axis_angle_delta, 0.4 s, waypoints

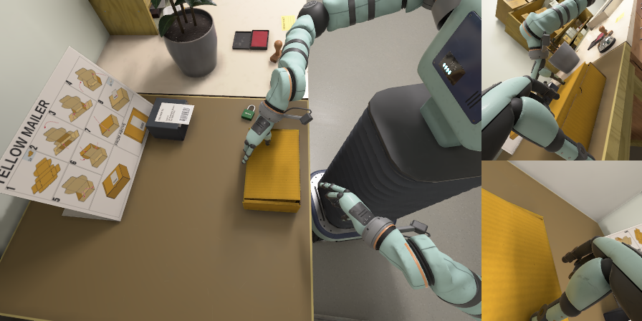R 531 13 97, 8 6 -99, 82 56 10, 55, tips 12 -7 104, 13 84 105, 6 37 63. L 367 184 110, 21 -37 -91, -45 79 -42, 61, tips 13 11 103, 13 -89 103, 5 -37 62. Base. Camera 568 319 680, 1 -44 -90, -99 12 -7

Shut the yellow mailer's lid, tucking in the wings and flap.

right position: 0.1 0.1 -1.0; rotation: 0.41 -0.90 -0.14 1.5; gripper: 5.1; thumb: 0.9 0.4 0.0; index: 0.0 0.2 0.0; middle: 0.0 0.0 0.0
left position: 0.1 0.1 0.0; rotation: -0.55 0.83 0.04 0.1; thumb: 0.0 0.0 0.0; index: 0.0 0.0 0.0; middle: 0.1 0.0 0.1
base: -0.1 0.0 0.0
